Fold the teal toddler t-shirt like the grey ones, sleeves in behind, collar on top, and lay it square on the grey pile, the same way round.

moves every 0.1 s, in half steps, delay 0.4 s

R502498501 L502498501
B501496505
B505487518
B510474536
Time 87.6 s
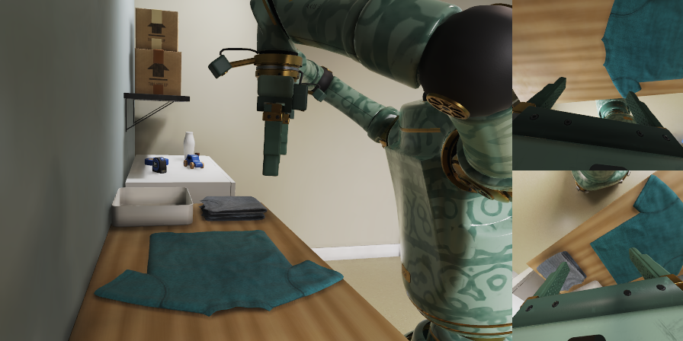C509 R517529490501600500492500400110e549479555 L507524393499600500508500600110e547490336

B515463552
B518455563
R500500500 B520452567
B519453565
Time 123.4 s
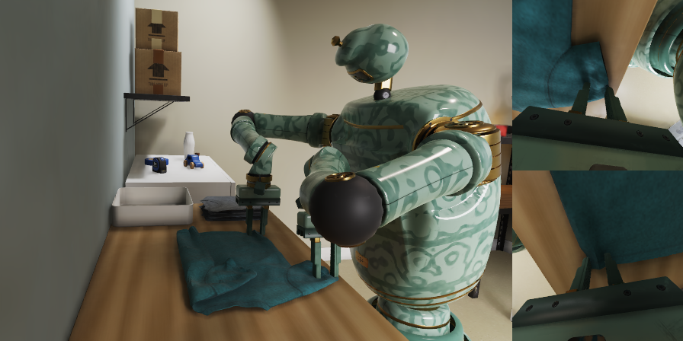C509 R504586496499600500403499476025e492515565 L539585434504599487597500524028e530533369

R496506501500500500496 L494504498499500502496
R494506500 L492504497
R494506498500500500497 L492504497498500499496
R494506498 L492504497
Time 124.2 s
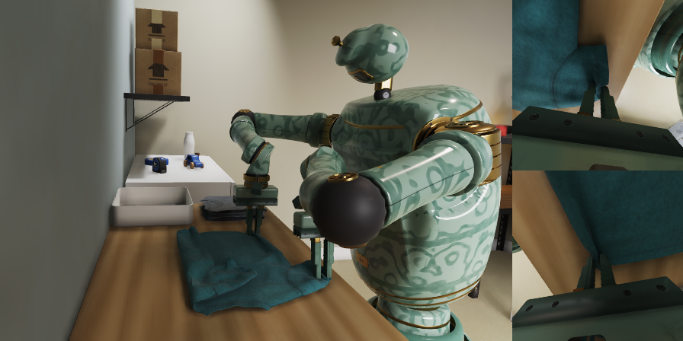C509 R502586496500600500403500476011e492515565 L537585434504599487597499524012e531533368

hold
hold
hold
hold
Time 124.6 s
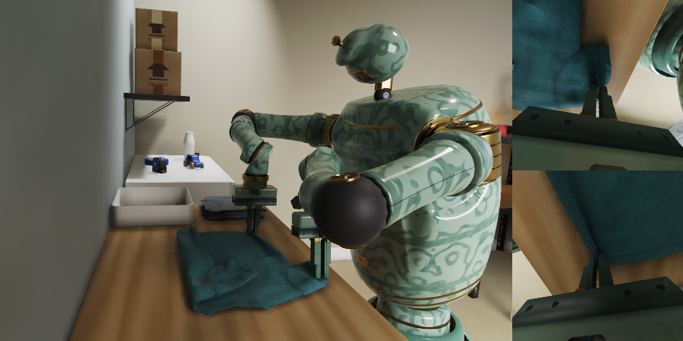C509 R501586496499600500403499476006e492515565 L536585433503599487597500524004e531533368

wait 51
R498500499501500498500 L498492499501500498500e501502498
R498496499501500496500 L498482499
R500492500500500494495 L498474499501500496500
R500490500500500494500 L498472499503502497500
R499490502502500494500 L494472498504500495500
R498492499503500492500 L492472497502500494500
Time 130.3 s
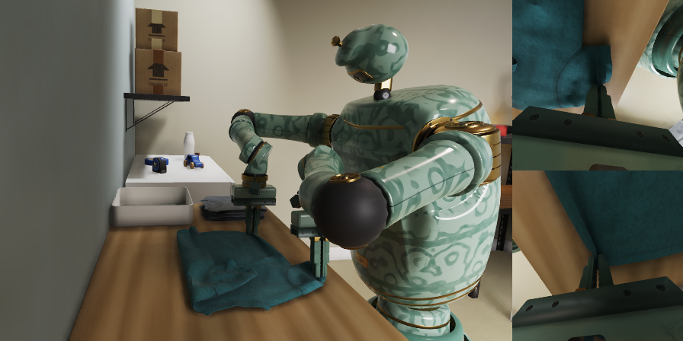C509 R501586495501600501403501476006e491515565 L536583433504599487597499524003e531532368

R498490499503500492500 L488470498502500494500
R498490499503500492500 L486468497504500495500
R498488499503500492500 L481468494504500493500
R496488499503500491500 L477468492504500493500
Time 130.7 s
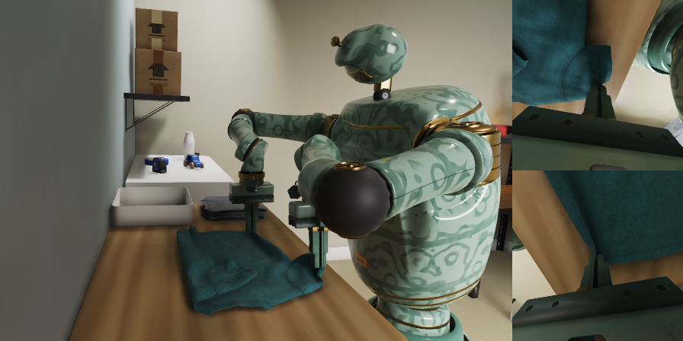C509 R500584495506600501403506476004e492514565 L535578433507599489597495524003e531527366

R494490498501500490500 L473468493504500493500
R492490497501500490500 L469470492504500493500
R492490499503500491500 L465472491504500493500e504492495
R492490499504500489500 L461472491504500493500e503494499
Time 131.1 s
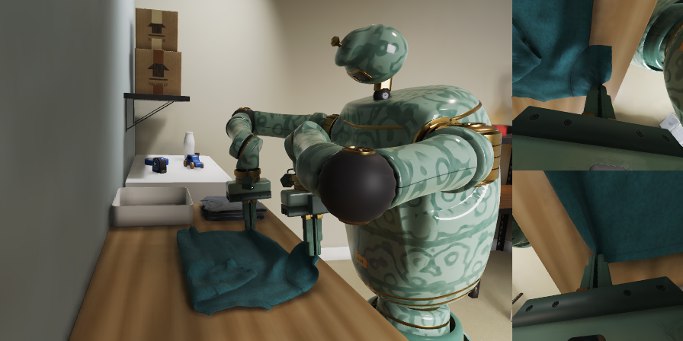C509 R500582495512599503404512476004e491513564 L531571432512599492597490523003e532522364

R491492497504500489500 L457476490504498493500
R491492497503500491500 L453480489504498493500
R490494499503500491500 L452486486504500493500
R488494498502500488500 L451488488504500493500
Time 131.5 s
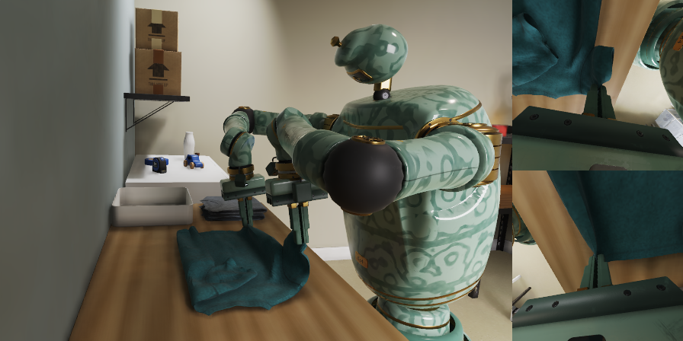C509 R498580495519598505405520477004e491512563 L523565430517598495596485523003e533520363

R488496498502500488500 L451494488504500493500
R491496497504500489500 L451498488504500493500
R491498497503500491500 L452504486504500493500
R491500497503500491500 L454508487504498495500e489516513
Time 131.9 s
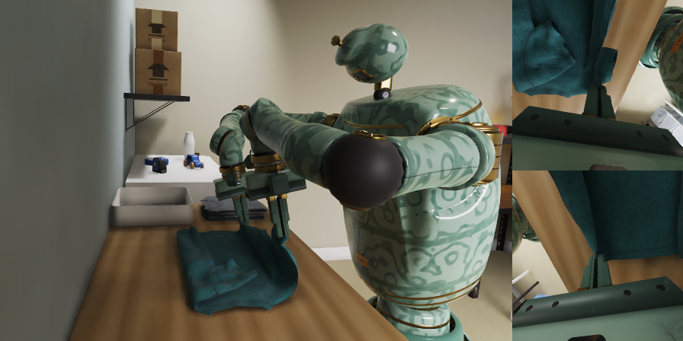C509 R495579494527596506407527477004e490512561 L513561428523597499595478523003e532518364

R490502499503500491500 L455512489504498495500
R490502499504500489500 L459516491504500493500
R492504497502500488500 L463520492504500493500
R494506498501500490500 L467524491504500495500
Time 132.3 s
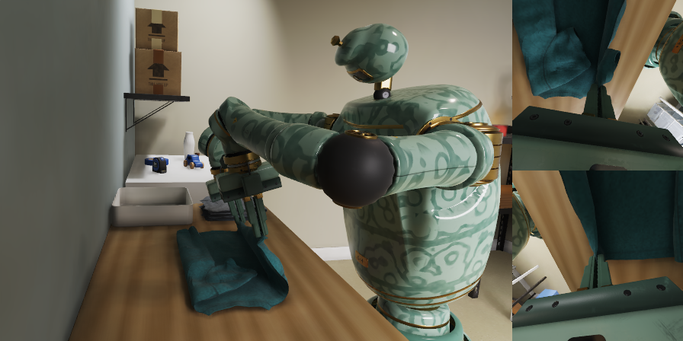C509 R493578494534594508409535478004e489512558 L503562425528596502593473523003e530520366

R494506498503500492500 L473524493504498495500
R494506498503500492500 L477524494502498494500
R496506499503500491500 L481528494502500494500
R497506501503500491500 L482528496504500495500
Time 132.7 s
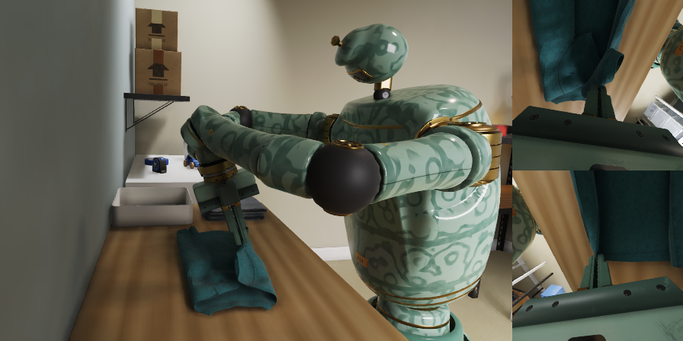C509 R491579493541591510412542478004e488513555 L494566424533594505592467522003e528523370

R498506499503500492500 L486526497504500495500
R498508499502500494500 L492526497503498497500
R500508500502500494500 L494524498501498496500
R500506500502500494500 L496524499501500496500
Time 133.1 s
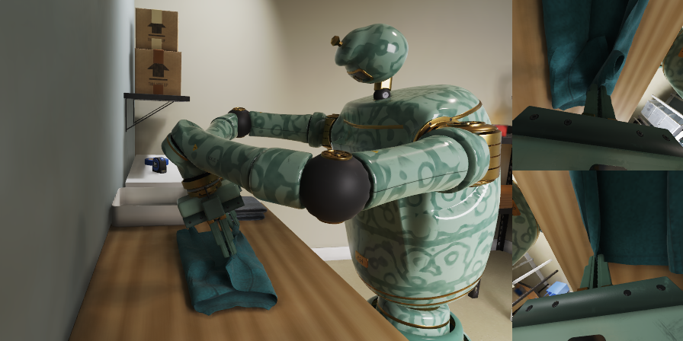C509 R490581493547588511415548480004e487514553 L490572422537593507590462522003e526527373

R500504500500500494500 L498522499503500497500
R500504500500500494500 L500518500503500497500
L500510500
hold
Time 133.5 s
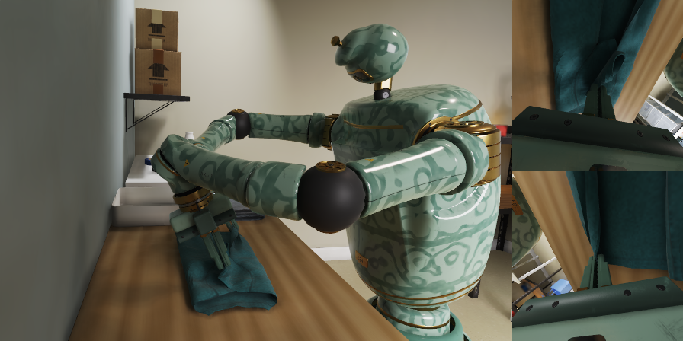C509 R489582493551585513417552480004e487515551 L488577422540591509589459522003e526531375

hold
hold
R502496501501500504500 L508486501499500502500
R504494501499500508500 L514470503499500504500
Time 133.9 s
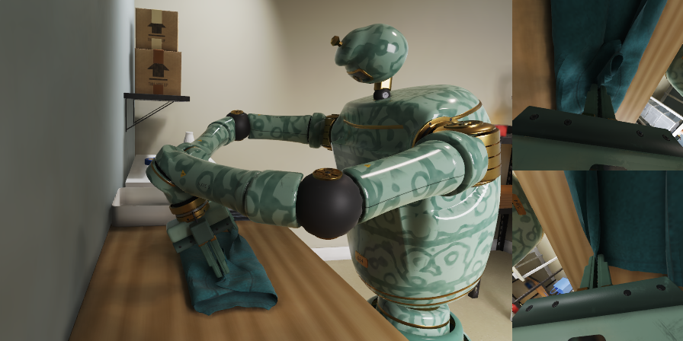C509 R489583493553584513418554480004e487516550 L488580422541591510588458521003e526533376

R506490502496500513500 L523456506497500509500e513482475
R508490503494500517500 L531450508497500516500
R509490503496500518500 L539446511496500520500
R512488502496500518500 L545448511495500522500
R511490504496500520500 L551456513493500521500
